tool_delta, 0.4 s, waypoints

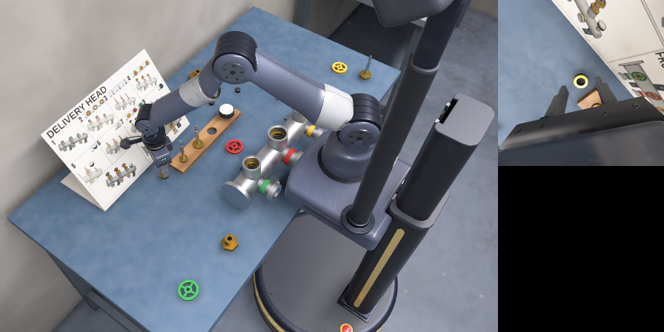R -255 1178 839, 0 100 0, -49 0 87, 53. Base. Camera 2026, 1 81 58, 100 -2 0

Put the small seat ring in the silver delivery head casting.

R497499532 B500500500
